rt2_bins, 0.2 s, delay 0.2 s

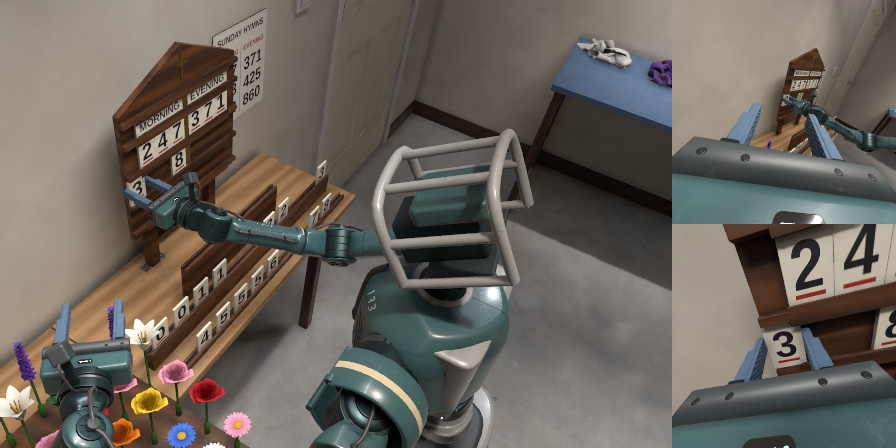R 735 -49 320, 100 -1 0, -1 -100 0, 49. L 461 334 479, 67 -74 -3, -74 -67 0, 62. Base. Camera -33 686 1212, 27 -68 -68, -87 -47 13

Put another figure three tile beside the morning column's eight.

0 127 112 129 128 128 128 107 128 128 128 128 128 128 111 128 128 128
